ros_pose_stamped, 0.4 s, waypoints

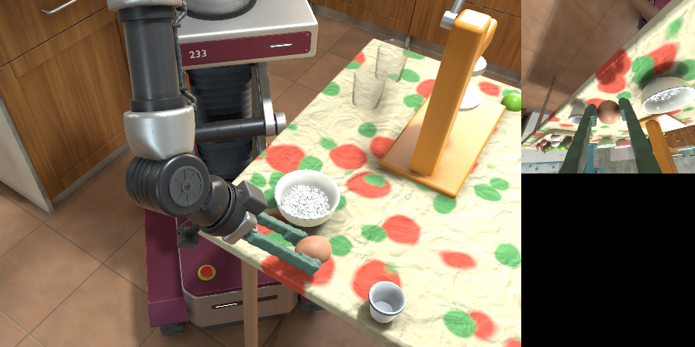R 600 52 74, -4 66 -75, -99 -12 -6, 38. Camera 1019 -88 709, -67 12 -73, 18 98 0
pose: {position: {x: 0.6002, y: 0.0515, z: 0.0742}, orientation: {x: -0.706, y: 0.613, z: 0.246, w: 0.254}}
gripper: {position: 0.0375}

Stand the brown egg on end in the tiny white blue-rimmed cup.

pose: {position: {x: 0.6155, y: 0.0792, z: 0.0942}, orientation: {x: -0.830, y: 0.512, z: 0.086, w: 0.203}}
gripper: {position: 0.0339}
